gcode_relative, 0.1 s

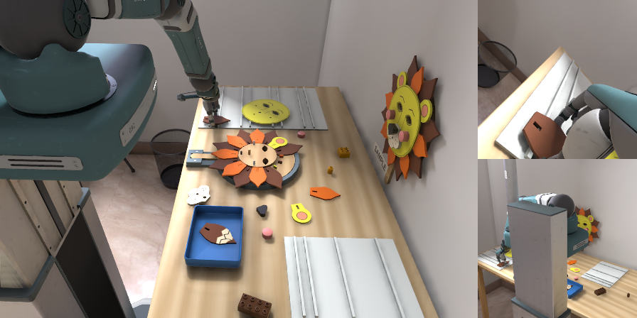R 190 651 24, 11 -1 -99, 6 100 0, 35, tips 15 11 125, 15 79 125, 7 43 73. Base. Camera 318 -428 695, -3 78 -62, 100 4 0

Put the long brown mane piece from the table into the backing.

G91 G1 X0.0 Y0.1 Z1.4 A0.0 B0.0 C0.0 S19.3
M100 (thumb) 0.2 1.4 0.0
M100 (index) 0.2 -0.9 0.1
M100 (middle) 0.0 0.0 -1.5
